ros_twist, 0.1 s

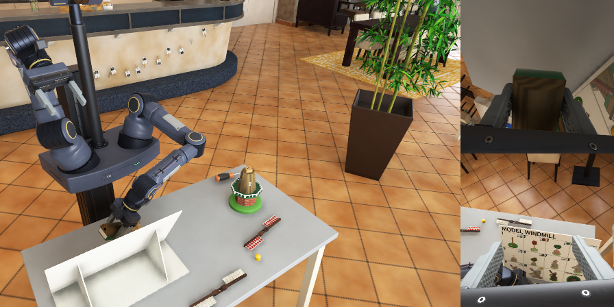R 398 -278 620, 76 6 -65, 7 -100 0, 81. L 395 -214 90, -25 -55 -80, 96 -3 -29, 51. Base. Camera 1297 -646 1018, -54 66 -52, 75 66 5

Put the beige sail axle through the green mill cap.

right_twist: {linear: {x: -0.001, y: 0.003, z: 0.002}, angular: {x: 0.00, y: 0.00, z: 0.00}}
right_gripper: {position: 0.081}
left_twist: {linear: {x: 0.049, y: 0.131, z: 0.059}, angular: {x: -0.72, y: 0.59, z: 0.80}}
left_gripper: {position: 0.042}
cmd_vel: {linear: {x: 0.000, y: 0.000}, angular: {z: 0.00}}
